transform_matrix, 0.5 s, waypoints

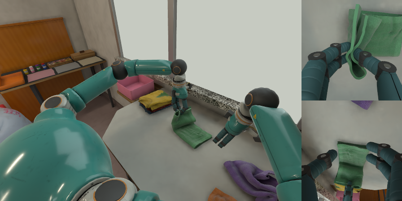R 559 -245 131, 14 33 -94, -99 0 -14, 50, tips 0 -34 145, 12 33 147, -12 33 147. L 587 2 102, 0 -8 -100, -11 -99 8, 1, tips 0 10 147, 12 -8 148, -12 -8 148. Base. Camera 106 -402 598, 49 67 -56, 77 -63 -8
right matrix: 0.044 -0.990 0.137 0.559 -0.945 0.003 0.326 -0.245 -0.324 -0.143 -0.935 0.131; gripper: 0.050; thumb: 0.000 -0.034 0.145; index: 0.012 0.033 0.147; middle: -0.012 0.033 0.147
left matrix: 0.993 -0.114 -0.002 0.587 -0.114 -0.990 -0.080 0.002 0.007 0.079 -0.997 0.102; gripper: 0.001; thumb: 0.000 0.010 0.147; index: 0.012 -0.008 0.148; middle: -0.012 -0.008 0.148
base: 0.000 0.000 0.000

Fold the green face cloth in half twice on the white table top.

right matrix: 0.043 -0.990 0.136 0.559 -0.945 0.003 0.326 -0.245 -0.323 -0.143 -0.936 0.130; thumb: 0.000 -0.035 0.145; index: 0.012 0.033 0.146
left matrix: 0.993 -0.114 -0.008 0.594 -0.114 -0.984 -0.138 0.042 0.007 0.138 -0.990 0.072; gripper: 0.000; thumb: 0.000 -0.003 0.141; index: 0.012 0.000 0.144; middle: -0.012 0.002 0.144
